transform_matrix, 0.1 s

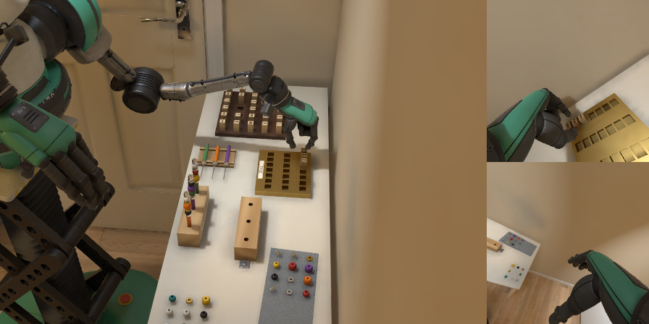R 368 -308 479, -1 0 -100, 100 0 -1, 96, tips 15 -12 123, 21 106 124, 4 106 125, -13 107 122, -28 104 102. L 574 344 80, 1 0 -100, -97 -24 0, 13, tips 15 -28 125, 15 -66 126, 6 -44 70, -10 -41 64, -22 -39 58. Base. Camera 795 -789 1036, -24 71 -66, 95 31 0
right matrix: -0.001 1.000 -0.009 0.368 1.000 0.001 0.002 -0.308 0.002 -0.009 -1.000 0.479; gripper: 0.096; thumb: 0.015 -0.012 0.123; index: 0.021 0.106 0.124; middle: 0.004 0.106 0.125; ring: -0.013 0.107 0.122; little: -0.028 0.104 0.102
left matrix: 0.238 -0.971 0.005 0.574 -0.971 -0.238 0.000 0.344 0.002 -0.005 -1.000 0.080; gripper: 0.013; thumb: 0.015 -0.028 0.125; index: 0.015 -0.066 0.126; middle: 0.006 -0.044 0.070; ring: -0.010 -0.041 0.064; little: -0.022 -0.039 0.058
base: 0.000 0.000 0.000

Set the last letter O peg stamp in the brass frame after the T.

right matrix: -0.001 1.000 -0.009 0.368 1.000 0.001 0.001 -0.307 0.001 -0.009 -1.000 0.479
left matrix: 0.237 -0.971 0.003 0.531 -0.971 -0.237 -0.002 0.385 0.002 -0.002 -1.000 0.094; thumb: 0.015 -0.027 0.125; middle: 0.006 -0.044 0.072; ring: -0.010 -0.041 0.066; little: -0.021 -0.039 0.059
